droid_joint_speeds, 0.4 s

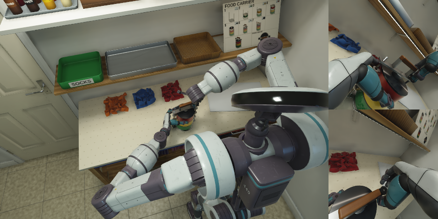R joints 112 21 -110 123 67 -104 149, 535 -5 1019, -1 -1 -100, 69 -72 0, 42, tips 21 27 153, 34 88 155, 9 90 154. L joints 18 61 -43 124 136 11 -11, 517 106 937, 20 -95 -26, -98 -21 0, 112, tips 22 6 154, 29 -127 154, 6 -125 155. Torso joints 529. Base. Camera -160 389 2036, 56 -14 -81, -27 -96 -2

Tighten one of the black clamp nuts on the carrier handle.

[0.04, 0.05, -0.04, 0.08, -0.14, 0.11, -0.22, 0.64, 0.000, 0.000, 0.000, 0.000, 0.000, 0.000, 0.000, 0.000, 0.000, 0.00, 0.00, -0.01, 0.00, 0.00, 0.00, 0.00, 0.19, 0.000, 0.000, 0.000, 0.000, 0.000, 0.000, 0.000, 0.000, 0.000, 0.000, 0.000, 0.000, 0.000]
